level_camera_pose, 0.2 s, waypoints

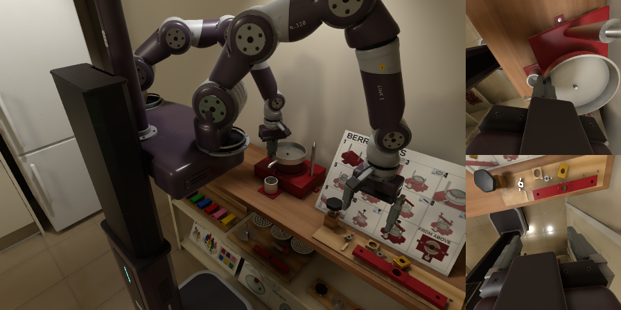R 305 502 513, 0 100 0, 70 0 -71, 94. L 126 596 956, -1 100 0, 97 1 25, 4. Base. Camera 1539, -2 53 85, 100 4 0
R576626378500600500570500429094 L532649489499600500597501525004 B500500500

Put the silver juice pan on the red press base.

L535654492500600501597500525000
